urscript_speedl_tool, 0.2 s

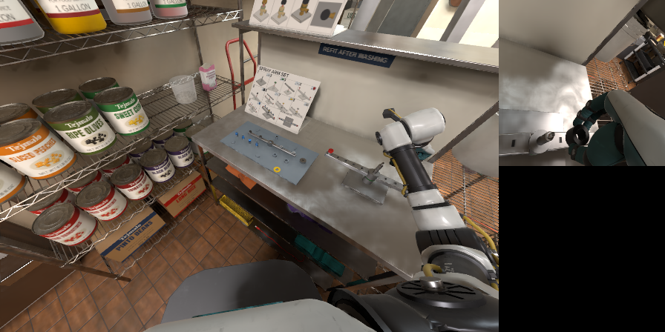R 556 461 427, 0 100 0, 94 0 35, 23, tips 15 27 125, 24 65 126, 6 65 125, -10 43 56, -22 41 51. Base. Camera 1525, 0 76 66, 100 0 0

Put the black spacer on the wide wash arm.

speedl(in_tool([0.010, -0.003, 0.002, 0.00, 0.02, 0.00]), a=5)
rq_move(234)
set_thumb([0.000, 0.000, 0.000])
set_index([0.000, 0.000, 0.000])
set_middle([0.000, 0.000, 0.000])
set_ring([0.000, 0.000, 0.000])
set_little([0.000, 0.000, 0.000])
set_base([0.000, 0.000, 0.00])
